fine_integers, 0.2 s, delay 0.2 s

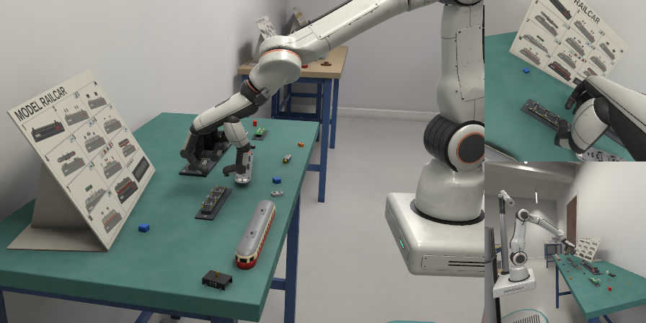R 611 106 60, 0 0 -100, 99 -16 0, 16, tips 24 40 154, 24 93 157, 9 62 105, -14 57 94, -30 56 84. Base. Camera 486 1193 485, 6 -94 -34, -100 -6 0
61123,10573,6043,23914,20334,-5,1635,2414,3981,15443,2431,9301,15686,894,6190,10538,-1366,5666,9383,-3014,5581,8404,0,0,0

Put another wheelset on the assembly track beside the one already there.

61072,10513,3593,23824,20438,-20,1574,2411,3990,15442,2428,9272,15673,889,6211,10482,-1365,5646,9334,-2977,5586,8365,-5,-2,0
